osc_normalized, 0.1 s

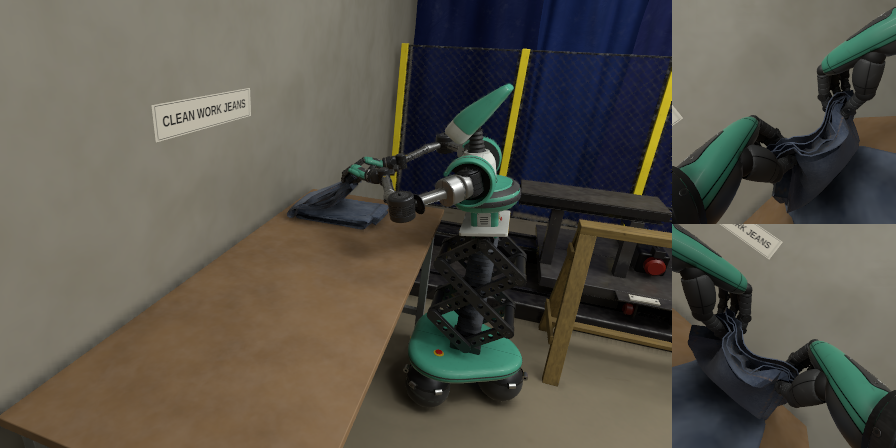R 603 -77 990, 64 22 -74, 69 26 67, 3, tips 16 42 124, 20 62 127, 3 58 126, -13 51 122, -27 53 109. L 602 47 994, 64 -22 -74, -69 27 -67, 2, tips 22 -41 124, 23 -60 127, 4 -57 125, -12 -51 119, -28 -53 109. Base. Camera -58 1935 1620, 32 -86 -39, -93 -37 4

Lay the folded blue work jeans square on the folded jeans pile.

[-0.045, -0.011, -0.056, 0.000, 0.000, 0.000, 1.00, 0.000, 0.000, 0.000, 0.003, 0.001, -0.006, 0.000, 0.000, 0.000, 0.000, 0.000, 0.000, 0.000, 0.000, 0.000, -0.055, -0.003, -0.061, -0.004, 0.019, 0.019, 1.00, 0.000, 0.000, 0.000, 0.000, 0.000, 0.000, 0.000, 0.000, 0.000, 0.000, 0.000, 0.000, 0.000, 0.000, 0.000, 0.000, 0.000, 0.000]
